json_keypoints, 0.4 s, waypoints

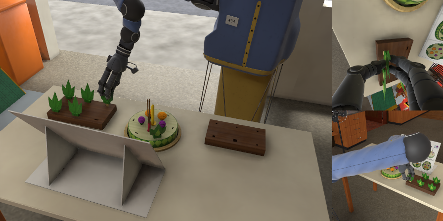R 741 -354 891, 45 -19 -87, 88 24 40, 1, tips 0 -14 176, 15 10 178, -15 10 177. Base. Camera 1451 359 1542, -69 -41 -60, -52 85 2
{"arm": {"points": [687.2, -331.5, 995.8, 731.8, -356.6, 886.7, 750.5, -351.5, 895.2], "thumb": [0.0, -13.6, 175.5], "index": [15.2, 10.0, 177.9], "middle": [-15.2, 10.1, 177.1]}, "base": [0.0, 0.0, 0.000]}

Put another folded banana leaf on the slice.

{"arm": {"points": [687.2, -330.8, 1016.5, 732.2, -355.9, 907.6, 749.9, -351.0, 915.7], "thumb": [0.0, 7.8, 165.1], "index": [15.2, -7.4, 169.5], "middle": [-15.2, -4.7, 170.4]}, "base": [0.1, 0.1, 0.000]}
